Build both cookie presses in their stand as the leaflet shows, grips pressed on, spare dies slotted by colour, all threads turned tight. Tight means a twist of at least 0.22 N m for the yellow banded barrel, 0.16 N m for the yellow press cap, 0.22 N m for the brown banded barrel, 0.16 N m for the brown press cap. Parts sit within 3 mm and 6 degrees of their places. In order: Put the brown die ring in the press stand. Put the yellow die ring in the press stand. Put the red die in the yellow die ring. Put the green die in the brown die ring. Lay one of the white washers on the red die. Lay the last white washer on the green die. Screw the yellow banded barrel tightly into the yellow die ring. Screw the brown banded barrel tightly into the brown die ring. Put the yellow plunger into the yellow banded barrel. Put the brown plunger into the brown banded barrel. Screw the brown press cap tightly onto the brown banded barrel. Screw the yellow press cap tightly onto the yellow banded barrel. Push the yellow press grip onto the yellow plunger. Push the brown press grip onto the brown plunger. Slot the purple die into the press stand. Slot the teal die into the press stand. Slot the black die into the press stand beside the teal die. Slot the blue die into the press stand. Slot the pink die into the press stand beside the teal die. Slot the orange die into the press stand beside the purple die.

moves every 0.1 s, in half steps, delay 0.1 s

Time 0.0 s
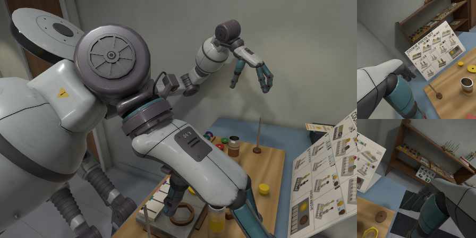C524 R506566302500600500580500440119t521486652i530630654m506630655e390562280 L574560465500600500420501561119t521513652i530370654m506370654e514579559

hold
B500497500
B501490500
B503482500
B504476500
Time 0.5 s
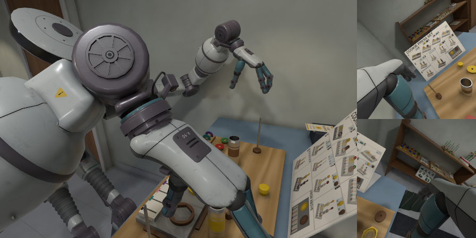C524 R506566301500600499580500440119t521486652i530630654m506630655e389562279 L573560464500600499420501561119t521513652i530370654m506370654e513579558

B503474499
B502478499
B502487500
hold
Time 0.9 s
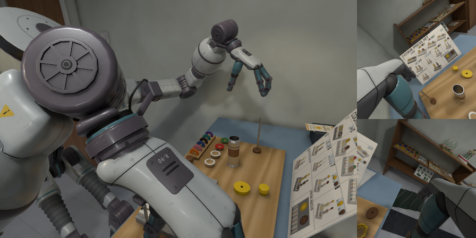C524 R500566291500600500580500439119t521486652i530630654m506630655e384562270 L567560454501600500421501561119t521513652i530370654m506370654e508579549

hold
hold
hold
hold
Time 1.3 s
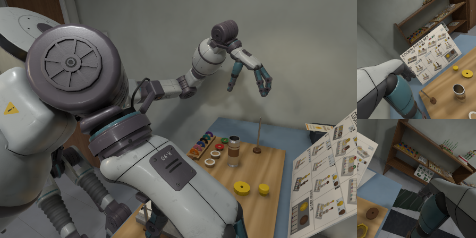C524 R501566292500600500580500440119t521486652i530630654m506630655e384562269 L568560455500600500420501561119t521513652i530370654m506370654e508579548

hold
hold
hold
hold
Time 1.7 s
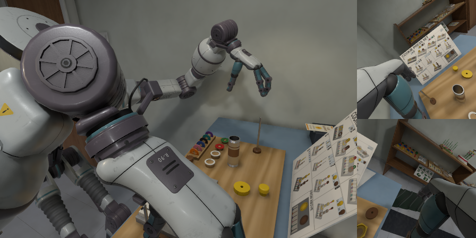C524 R500566292500600500580500440119t521486652i530630654m506630655e384562269 L568560455501600500420501561119t521513652i530370654m506370654e508579548

hold
hold
R500492500e508508504 L500492500e496484506
R500478502e516512509 L500478502e491464514
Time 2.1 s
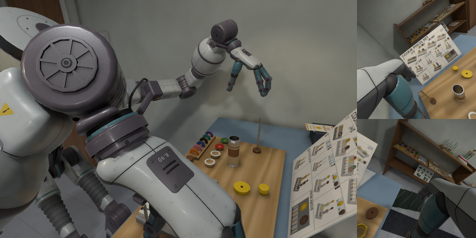C524 R500566292500600500580500440119t521486652i530630654m506630655e384562269 L567560455500600500421501561119t521513652i530370654m506370654e508579548

R498462502e519506513 L498462502e487444517
R498452502e519494515 L498454500e487438515
R500442500e519482515 L498442500e492434510
R500442502e521478515 L500440500e498440502
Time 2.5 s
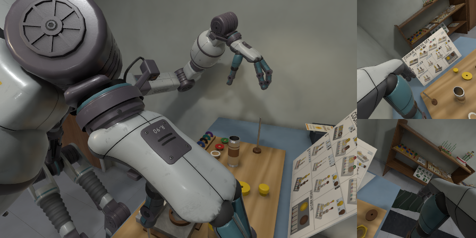C524 R500557292501600500580499440119t521486652i530630654m506630655e387563271 L567552455501600500421500561119t521513652i530370654m506370654e506569551

R500446500498500500500e517476513 L502442500498500498500e502450498
R502458500e512478510 L502458498e500464498
R502462500e510476510 L500462498e500466498
R500458500e508472510 L500460500e500462496
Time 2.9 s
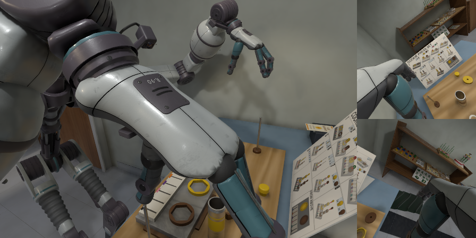C524 R500547292501600499580499440119t521486652i530630654m506630655e391558274 L567541455501600499421501561119t521513652i530370654m506370654e506559551

R500454500e510470510 L500452500500500500500e502458494
R500454500e510472510 L500454500e502460494
R500460500e510474510 L500458500e500462496
R500462500e508474510 L500462500e500462498
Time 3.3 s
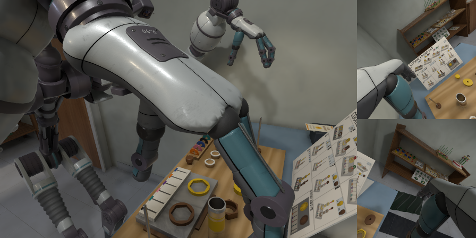C524 R500537292501600499580499440119t521486652i530630654m506630655e393552276 L567531455501600499421502561119t521513652i530370654m506370654e506551550

R500462500e510476512 L500462500e500464496
R500460500e511478514 L500460500e500462496
R502468500e509482514 L502466498e496460502
R502484500e509494514 L502482498e494468504
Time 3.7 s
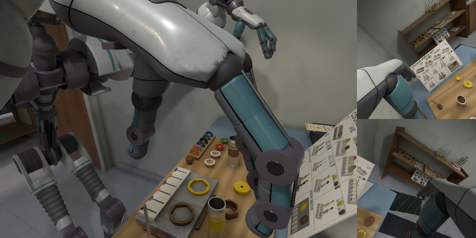C524 R500529292501600499580499440119t521486652i530630654m506630655e395547279 L567523455501600499421501561119t521513652i530370654m506370654e506543549

R502498500502500502500e510508512 L502496500502500502500e496484502
R502504500e508510508 Le502496500
L502500500500500500500
L500498500
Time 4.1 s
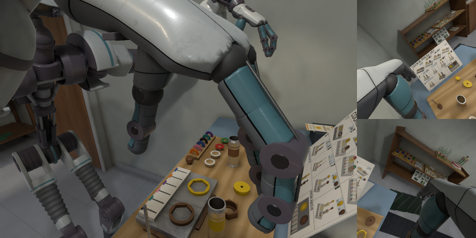C524 R501529292500600500580500440119t521486652i530630654m506630655e396548281 L568523455500600500421500561119t521513652i530370654m506370654e505539550

hold
L500504492498500498500
L512528458492504494500
L521552425486508489500
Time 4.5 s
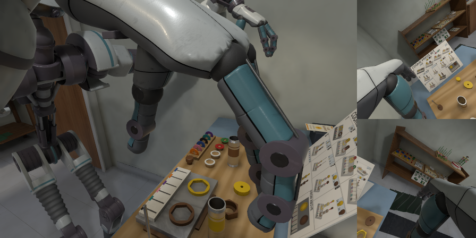C524 R500528292500600500580500440119t521486652i530630654m506630655e396548281 L568523454502600499421502561119t521514652i530370654m506370654e505539550

L522562413485510487500
L517558417485510485500
L511556420483510485500
L507558420481510485500
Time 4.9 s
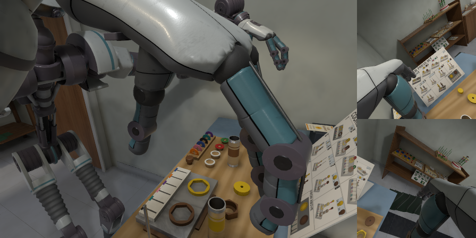C524 R501529291500600500580500440119t521486652i530630654m506630655e396547281 L573535436510599489426515565119t521514652i530370654m506370654e507548545

L503560418479510485500
L499562418477510483500
L493566418473510483500
L485568419471510481500e469600481
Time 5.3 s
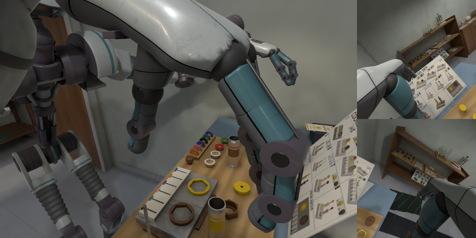C524 R500528292500600500580500440119t521486652i530630654m506630655e396547281 L573547419519594473433532567119t521514652i530370654m506370654e506561541

L479564427469508481500
L473560435469506481500
L466556447467504481500
L460554456467502481500
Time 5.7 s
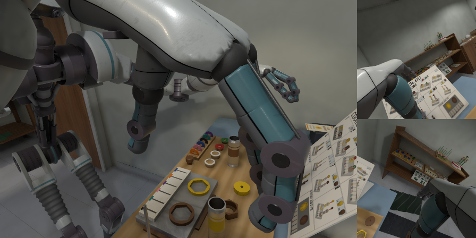C524 R500528292500600500580500440119t521486652i530630654m506630655e396547281 L569559403529583453442554561119t521514652i530370654m506370654e499581537

L455548468467500481500
L453542480467500479500
L450538494469498479500
L446534506471494479500
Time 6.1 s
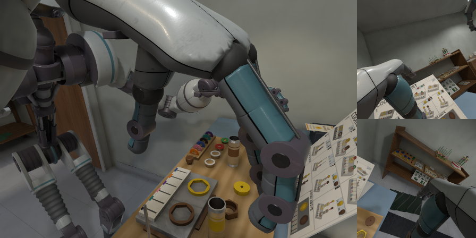C524 R500528292500600500580500440119t521486652i530630654m506630655e396547281 L561568397539565435452574546119t521514652i530370654m506370654e482604533

L443530520471492479500
L439526530473490477500
L434520539475490475500
L432518547477488475500
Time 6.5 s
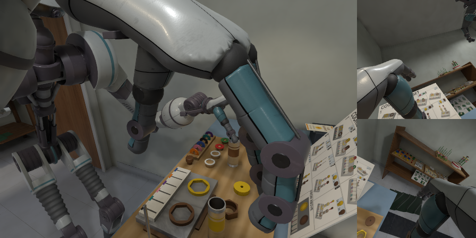C524 R500528292500600500580500440119t521486652i530630654m506630655e396547281 L549573401552545427463589528119t521514652i530370654m506370654e455623530

L426516559481486473500
L419512565483484473500
L419508567485484473500
L419506565489484474500
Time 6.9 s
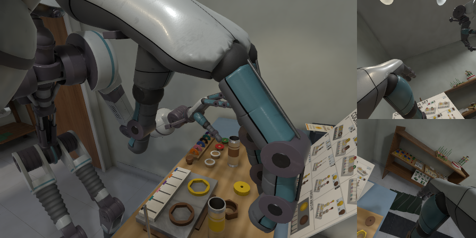C524 R500528292500600500580500440119t521486652i530630654m506630655e397547281 L534575413566524429478597512119t521514652i530370654m506370654e424631530

L417504565493486474500
L415500565497486474500
L413498561499486474500
L422496551501488476500
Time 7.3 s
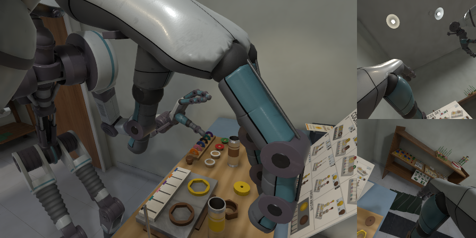C524 R500528292500600500580500440119t521486652i530630654m506630655e396547281 L517574427576508436496600507119t521514652i530370654m506370654e395628533

L453498530
L484498509
hold
hold
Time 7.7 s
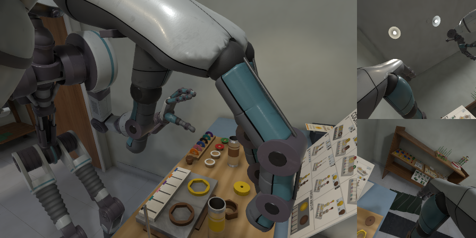C524 R500528292500600500580500440119t521486652i530630654m506630655e396547281 L509574433579502439504600508119t521514652i530370654m506370654e381622536

hold
L500500500500500498500
hold
R504498506498500498500
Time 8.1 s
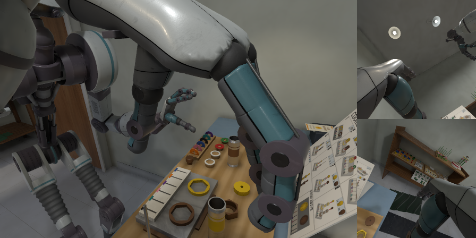C524 R500528292500600500580500440119t521486652i530630654m506630655e397547281 L509574433579501439504600508119t521514652i530370654m506370654e381623536

R509494516498498498500e500486498
R513490531496496498500e498472494
R516486541496496496500e498460492
R520488553494496496500e502456494
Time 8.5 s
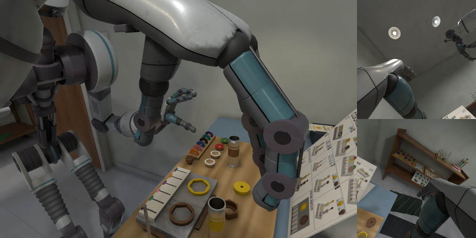C524 R502527296501600498581498441119t521486652i530630654m506630655e397545281 L509574432579501439505600508119t521514652i530370654m506370654e381623536

R522490561494496496500e500446494
R521494567496494494500e498440494
R517502567496494496500e492436492
R511508569498494496500e490430494
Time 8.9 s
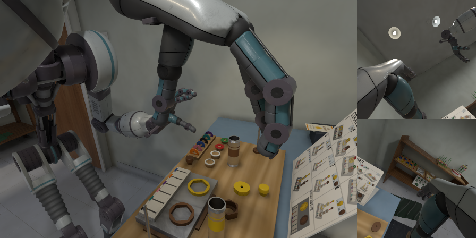C524 R507526308505600494582493444119t521486652i530630654m506630655e397534279 L509574433579501439504600508119t521514652i530370654m506370654e381623536

R507514566e484426493
R501522562500498498500e482424495
R496530554502498500500e484426499
R490534548504500502500e476428497
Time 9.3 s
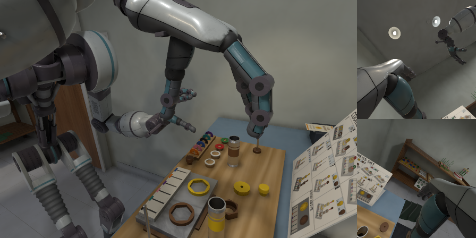C524 R508529321506600492583491446119t521486652i530630654m506630655e394519278 L509574433579501439505600508119t521514652i530370654m506370654e381623536

R484536537506502502500e478430501
R479540527506504504500e476438501 Le500498502
R477536521506506504500e474442501
R477540515506506504500e478450503
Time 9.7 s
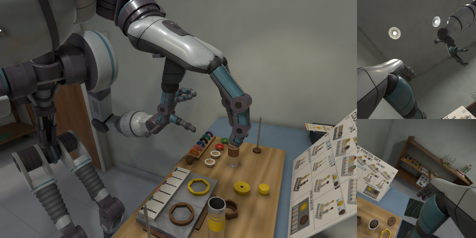C524 R505537329503600495583495444119t521486652i530630654m506630655e390505279 L509574433579501439505600508119t521514652i530370654m506370654e381623536

R478532509506506502500e476454503
R480526503506506502500e480464503
R482522501504506504500e488474504
R490512502e494480504
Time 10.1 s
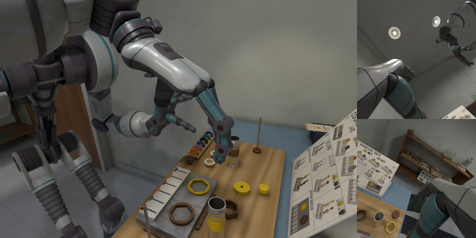C524 R500544331501600499580499440119t521486652i530630654m506630655e385496279 L509574433579501439505600508119t521514652i530370654m506370654e381623536

R494508502502502502500e494486502
Re496496500
hold
hold
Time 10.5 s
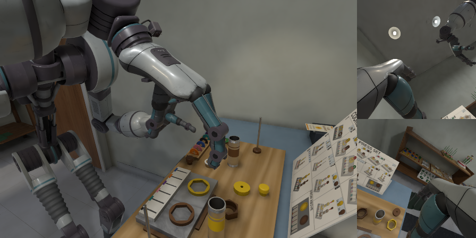C524 R499545331500600500579500439119t521486652i530630654m506630655e384493279 L509574433579501439504600508119t521514652i530370654m506370654e381623536

hold
hold
B499503501
B499507502
B498512503
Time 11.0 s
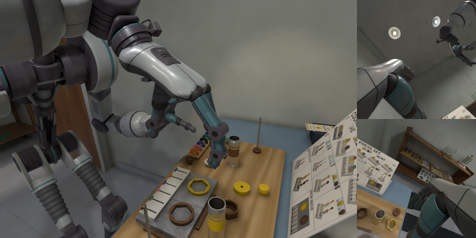C524 R499545331500600500579500439119t521486652i530630654m506630655e385493280 L509574433579501439505600508119t521514652i530370654m506370654e381623537

B497516504
B496520505
B495524506
B494528507
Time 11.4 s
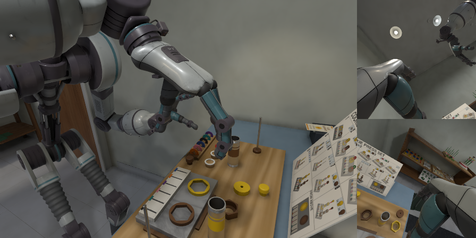C524 R503545338500600500580500440119t521486652i530630654m506630655e389493285 L512574440580501440504600508119t521514652i530370654m506370654e383623542

B494531508
B493533509
B493536510
B492538510
